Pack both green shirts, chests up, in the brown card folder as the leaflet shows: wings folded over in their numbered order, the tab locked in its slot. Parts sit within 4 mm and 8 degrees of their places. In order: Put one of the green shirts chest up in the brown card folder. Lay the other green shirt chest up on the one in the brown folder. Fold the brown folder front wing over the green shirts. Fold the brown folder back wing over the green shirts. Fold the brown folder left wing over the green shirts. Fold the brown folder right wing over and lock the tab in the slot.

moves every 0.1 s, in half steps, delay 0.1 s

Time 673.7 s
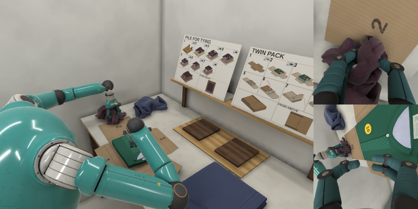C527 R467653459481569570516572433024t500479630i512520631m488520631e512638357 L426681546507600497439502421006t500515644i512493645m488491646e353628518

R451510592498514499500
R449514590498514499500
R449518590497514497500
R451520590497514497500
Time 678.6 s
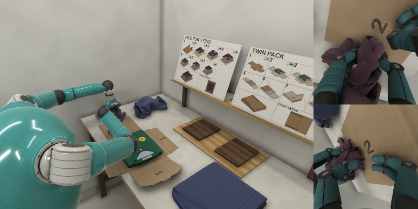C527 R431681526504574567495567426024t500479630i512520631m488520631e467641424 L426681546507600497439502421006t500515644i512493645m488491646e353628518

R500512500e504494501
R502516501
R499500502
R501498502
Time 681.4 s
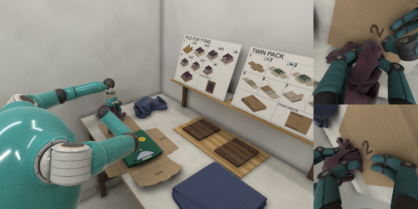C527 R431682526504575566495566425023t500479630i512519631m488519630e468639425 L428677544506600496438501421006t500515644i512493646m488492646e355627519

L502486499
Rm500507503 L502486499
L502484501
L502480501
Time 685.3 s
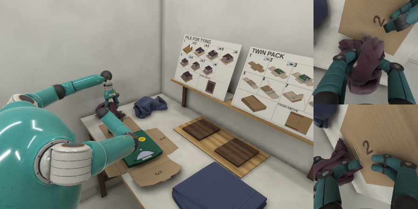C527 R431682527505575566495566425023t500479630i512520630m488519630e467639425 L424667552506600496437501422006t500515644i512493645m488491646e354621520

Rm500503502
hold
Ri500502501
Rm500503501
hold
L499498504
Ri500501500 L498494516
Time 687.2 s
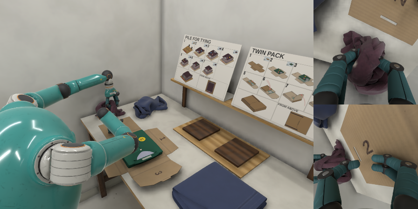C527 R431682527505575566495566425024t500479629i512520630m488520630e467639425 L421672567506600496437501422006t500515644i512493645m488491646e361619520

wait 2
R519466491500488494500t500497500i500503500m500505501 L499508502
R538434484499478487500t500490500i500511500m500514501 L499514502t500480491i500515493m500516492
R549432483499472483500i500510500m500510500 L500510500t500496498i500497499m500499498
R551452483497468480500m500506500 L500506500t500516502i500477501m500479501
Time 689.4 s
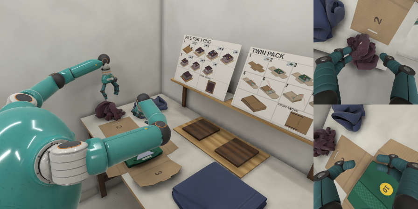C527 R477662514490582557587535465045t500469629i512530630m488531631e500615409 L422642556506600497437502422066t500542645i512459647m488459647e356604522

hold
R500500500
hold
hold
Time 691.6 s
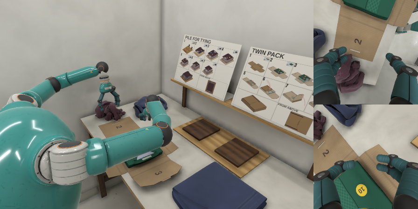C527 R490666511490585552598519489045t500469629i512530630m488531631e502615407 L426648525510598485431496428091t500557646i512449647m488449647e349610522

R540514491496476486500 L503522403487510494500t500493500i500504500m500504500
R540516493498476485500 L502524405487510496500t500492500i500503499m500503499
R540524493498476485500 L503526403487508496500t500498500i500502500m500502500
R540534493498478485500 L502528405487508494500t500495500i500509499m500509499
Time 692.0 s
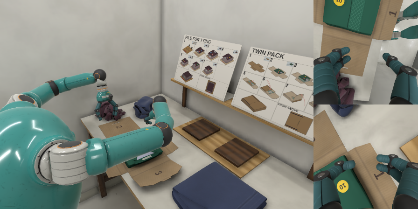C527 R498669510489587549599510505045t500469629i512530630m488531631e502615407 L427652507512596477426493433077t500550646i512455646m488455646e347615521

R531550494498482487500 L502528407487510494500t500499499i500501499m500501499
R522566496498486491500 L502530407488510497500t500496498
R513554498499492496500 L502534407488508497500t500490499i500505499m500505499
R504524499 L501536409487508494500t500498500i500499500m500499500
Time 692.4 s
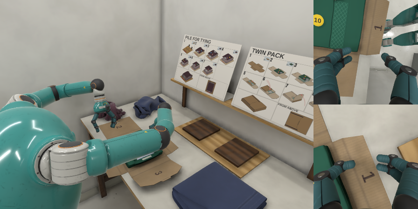C527 R505681508490588546598501519045t500469629i512530630m488531631e500620408 L428659483514593467421490440070t500545645i512458645m488458645e348622520

L499538410487510494500t500500499i500498500m500498500
L500544413489508495500t500503500
L500554421490508497500
L500566434490506497500t500501500
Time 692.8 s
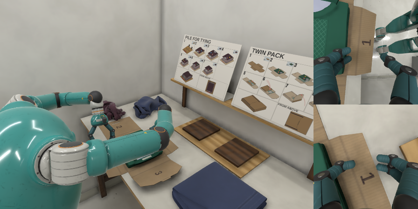C527 R505683508491588546598500520045t500469629i512530630m488531631e499621409 L428669463515590458417489446068t500544644i512458645m488458645e352632517

L500554456495504496500
L499524483
hold
hold
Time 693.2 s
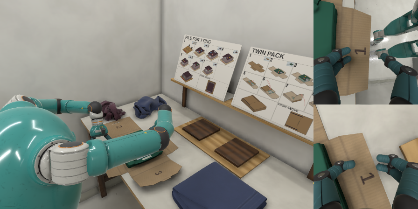C527 R505682508491588546598500520045t500469629i512530630m488531631e499621409 L428677455515588455415488448070t500544644i512457645m488457645e353640514

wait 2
R502512501 L503516505
R505522504 L506530508
R501524502 L505532504498500499500
R500518500 L502528501
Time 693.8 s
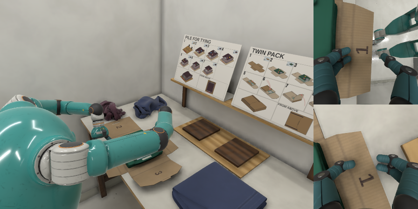C527 R506685509491588546598500520045t500469629i512530630m488531631e498622409 L429681456515588455415488448070t500544644i512457645m488457645e352641513

R501512498 L500522500
L498526499
Rm500499500 Lm500497503
Lm500495504
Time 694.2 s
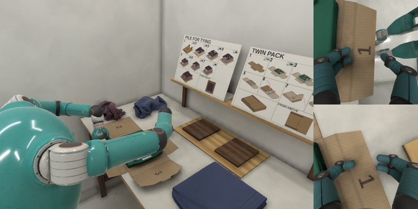C527 R506686509491588547598500520045t500469629i512530630m488531630e497623410 L430683456518588455415491448068t500544644i512457645m488461642e351643512

Lm500494504
Rm500499501 Lm500493505
R499506498m500499502 Lm500492505
R493506494 Lm500491505
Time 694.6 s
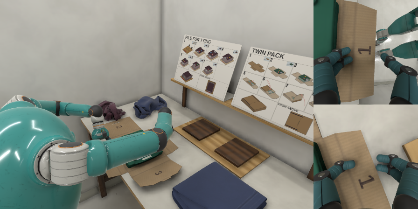C527 R506687509491588547598499520044t500469629i512530630m488530629e497623410 L430683456519588456415492448068t500544644i512457645m488461643e351643512

R488506490 Lm500490505
R484506489 Lm500489504
R484506491 Lm500488504
R486506492m500495500 Lm500487503
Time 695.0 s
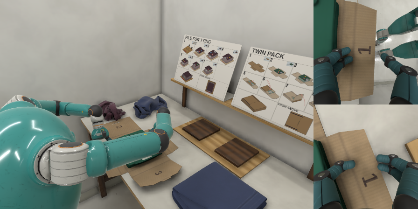C527 R504686507492588547598499520047t500469629i512530630m488535632e499623408 L430683456519588456415493448068t500544644i512457645m488461645e351643512

R488506490m500492499 Lm500486503
R490500491m500489498 Lm500485503
R490494493m500486497
R491484495m500484495 Lm500483503
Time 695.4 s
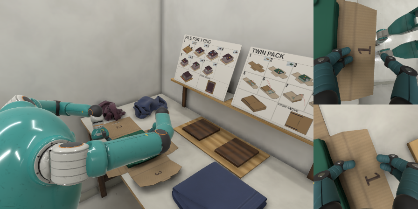C527 R502686506492588547598499520049t500469630i512530630m488540634e500623406 L430683456519588456415492448068t500544644i512457645m488461645e351643512

R491476495m500482494
R489476495m500480493 Lm500481503
R489478495m500479492
R486478492m500477491 Lm500480502
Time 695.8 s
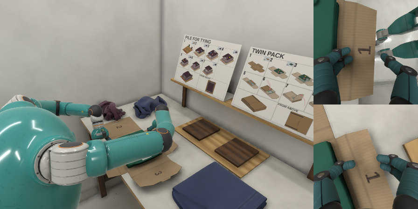C527 R502680506491588547598499520049t500469630i512530630m488539634e502620406 L430683456519588456415492448068t500544644i512457645m488461645e351643512

R482480491m500477490 L496526499495500509500m500479502
R475486487m500476489 Lm500478502
R468494482m500476489
R460502478m500476490 Lm500477501
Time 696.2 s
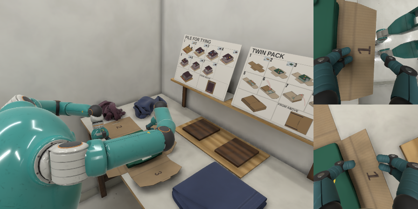C527 R500675505492588547598498520047t500469629i512530630m488536631e504617404 L430683456519588456415492448068t500544644i512457645m488461645e351642512

R464508479499500504500t500497501i500503502m500483495 L498526499m500476501
R489514495500494500500m500492500
R522508510504486495500t500498501i500502501m500497499 Lm500476501
R533506516504482493500t500497504i500504504m500505509
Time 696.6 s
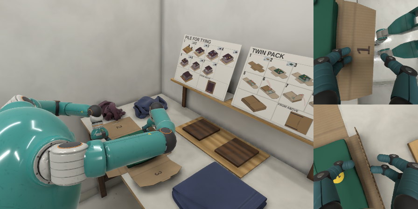C527 R496676502491588547597497524041t500467630i512532632m488516624e505617401 L429683456519588457415492448069t500544644i512457645m488459645e351643512

R530506511504484495500m500509511
R519502507501490496500m500512511 Lm500475500
Rt500499501m500511507
Rm500510503
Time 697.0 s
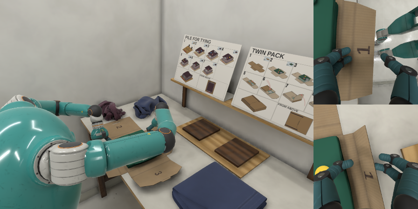C527 R500676504490587547594493533050t500464634i512536635m488526635e504618403 L429683456518588457415492448069t500544644i512457645m488459645e351643512

Rm500509502 Lm500475500
Rm500505499 Lm500475500
Lm500474500
R503504503t500499500
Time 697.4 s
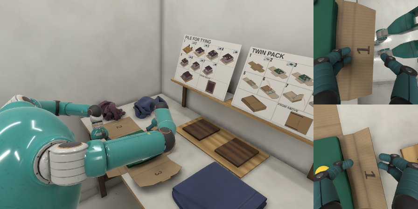C527 R500676504490587547594493533055t500464634i512536636m488536637e504618403 L429683456518588456415492448069t500544644i512457645m488459645e351643512

R505506504
hold
Lm500473499
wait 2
R508498494501494496500t500496506i500503508m500503507 L498508499499500504500m500473499
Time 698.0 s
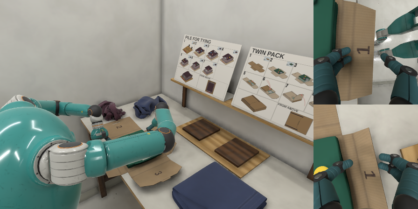C527 R501676504490587548594493533056t500463634i512536636m488536636e504618403 L429683456518588456415492448069t500544644i512457645m488458645e351643512

R512492487502490492500t500494509 L496492499501502498500t500497496i500504494m500491496
R515490484505488491500i500503507m500504507 L501486498501512496500t500492491i500512486m500512488
R513490485505486491500t500498505i500504504m500504504 L502482492502520492500t500488486i500512487m500515501
R513496485502484492500 L505486491505522491500i500504494m500516493
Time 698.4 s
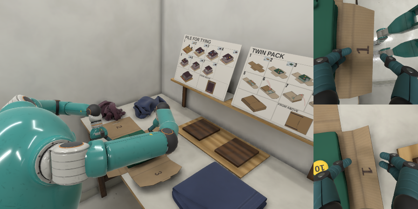C527 R503675502491587549591488539065t500457642i512540643m488540643e507617400 L429681456519588458413495451068t500541641i512463640m488449642e350642513

R513502485502486492500 L504492493507522491500i500502497m500509494
R512516487502488492500 L502498492507522491500t500498497m500512489
R510526488502488492500t500499500 L503500490507522490500t500498504i500503498m500502503
R504520493 L503506490508522488500t500506506i500501499m500501497
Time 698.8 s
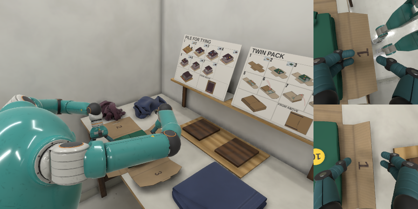C527 R506675499492586550586481548069t500457644i512543645m488543645e509617396 L430679454518589459406504467046t500531629i512469632m488467634e354640513

L501514490508522488500t500501500m500502497
L499522489509520490500t500500497m500502494
L497526489509518490500t500498497i500501499m500499500
L498518493504512493500t500492496i500506498m500505499
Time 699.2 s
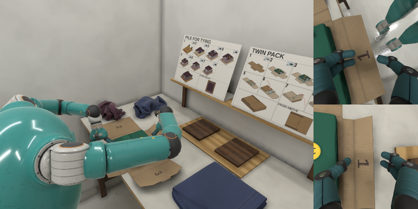C527 R506677498492586550584479550070t500456644i512543645m488543645e509618395 L430681452519590461402514483045t500533631i512471631m488469631e355642513

Lt500499499i500499500m500501499
R500502500 Lt500496498i500502500m500505498
L500502500t500503501i500497501m500499500
hold
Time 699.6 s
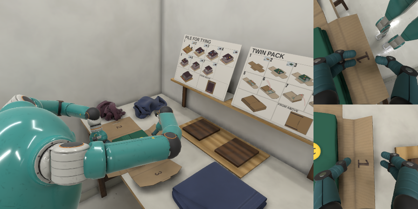C527 R506677498492586550584479550070t500456644i512543645m488543645e509618395 L430684451520590462402517489040t500529629i512472630m488471630e355643512

hold
R498502499
R497502497 Li500499500m500499500
hold
hold
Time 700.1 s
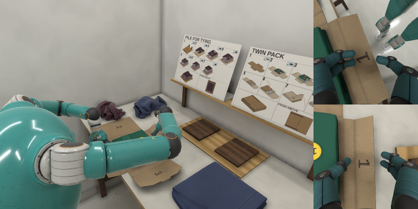C527 R506677498492586550584479550070t500456644i512543645m488543645e509618395 L430684451520590462402517489043t500531630i512471630m488471631e354643512

hold
R505516504 L504514501
R510530507 L506526502
R507534506 L504528501
R503526503 L504522501
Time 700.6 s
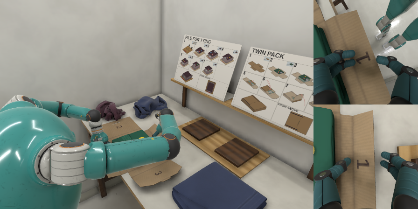C527 R507681499491586550584479550070t500456644i512543645m488543645e508620396 L431687451520590462402517489044t500531630i512470630m488470631e354644512

R501528498 L514514508
R502532499 L523506515
R504532501499500498500 L520500516
R504530501 L517496513i500501500m500499502
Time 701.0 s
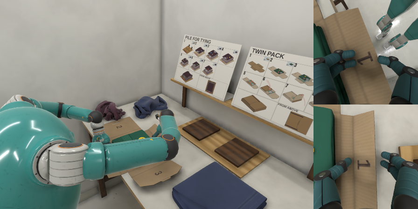C527 R507681498490586550584480550068t500458643i512543645m488543645e507621396 L432689452520590462402517489046t500535630i512470630m488473629e355645511

Rt500496502 L515494513t500494498i500503499m500501500
L515494513502500499500t500492498m500502500
Rt500494502 L514490510t500494498i500499500m500498500
Rt500492502 L514486510t500493498
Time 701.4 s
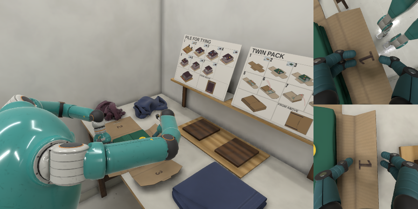C527 R507682499489586550584481550065t500461643i512543645m488543645e507621397 L434688453519591462402516489047t500537631i512472630m488473630e357644511

Rt500490502 L512482510t500491497
Rt500489502 L512478510t500490497
L512476510t500488496
Rt500488502 L514474510t500487495
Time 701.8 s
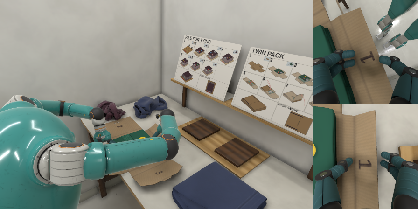C527 R507682499489586550584481550066t500460643i512543645m488543645e507621397 L434684453519591462402516489050t500538631i512470630m488470630e358643512

Rt500487502 L517474513t500487495
Rt500486502 L521476514t500486495
L529482521
Rt500485501 L540486526t500486495
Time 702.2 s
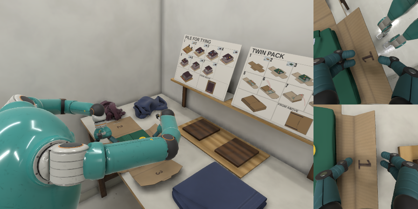C527 R507681499490586551584480550066t500460644i512543645m488543645e507621397 L435679454519591462402516489047t500535630i512470630m488470630e360640513

Rt500483501 L548492530t500486496
Rt500481500 L546498530t500489499i500497502m500497502
Rt500479500 L516506511t500494502
Rt500479500 L479502488t500500502i500496502m500497502
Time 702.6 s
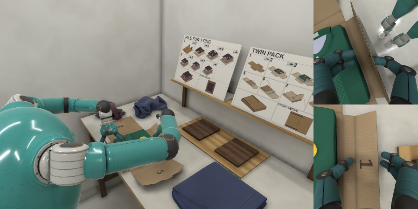C527 R508681499490585551584480550065t500461644i512543645m488543645e507621397 L443677458519591463402516489038t500524627i512469631m488469631e365638513

Rt500479500 L462498479501500496500t500505507i500496504m500496504
L460496478501502496500t500505505i500498502m500498502
Rt500479499 L468500480504508495500t500512510i500495507m500495507
L478508483505514495500t500509506i500500501m500500501
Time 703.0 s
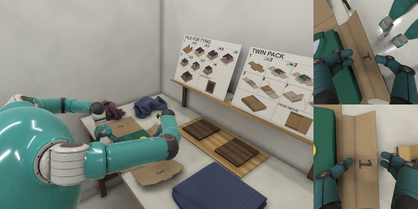C527 R508681499490585551584480550066t500460644i512543645m488543645e507621397 L435677454522591464402519490047t500529633i512465634m488465634e360639514

Rt500478499 L490514491507514496500t500511507i500497508m500497508
L501514498505510497500t500510507i500497507m500497507
L504508501t500507505i500496507m500496507
L502504501500502500500i500496504m500496504
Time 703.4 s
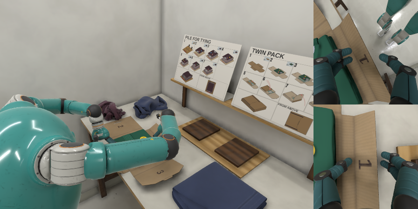C527 R508681500490585551585480549067t500459643i512543645m488543645e507621397 L433680452521591466403522499065t500542643i512460643m488460643e359640513

Rt500478500
hold
hold
hold
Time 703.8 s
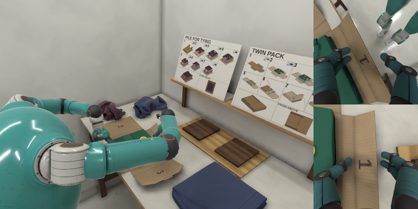C527 R508681500491585551585480549067t500459643i512543645m488543645e507621397 L433680452521591465403522500070t500544644i512457645m488457645e359640513

L501482502504500493500
L503466503511498484500
Rt500477500 L507470506512500479500
L510480507512500479500
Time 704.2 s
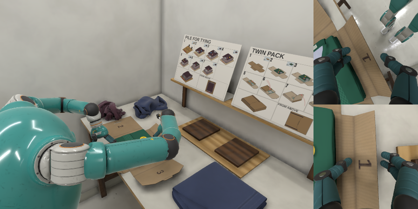C527 R508681500491585551584480549068t500459643i512543645m488543645e507621397 L434675452529591470405530501070t500544644i512457646m488457646e359638514

L512494508508500486500
L512504508
L512508508
L510508507
